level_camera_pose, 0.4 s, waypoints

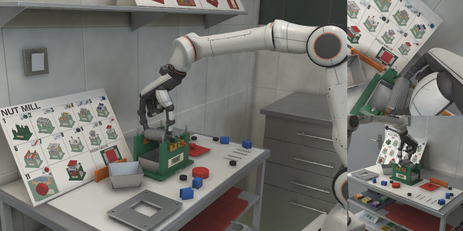R -50 364 1152, 8 99 -6, -80 10 60, 54, tips 20 16 177, 22 118 178, 9 64 89, -15 61 79, -31 59 72. Base. Camera 530, 0 27 96, 100 -2 0
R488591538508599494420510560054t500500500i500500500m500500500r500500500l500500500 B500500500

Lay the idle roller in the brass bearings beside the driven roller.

R487593538507600495420508560038t503542492i504459492l501499501
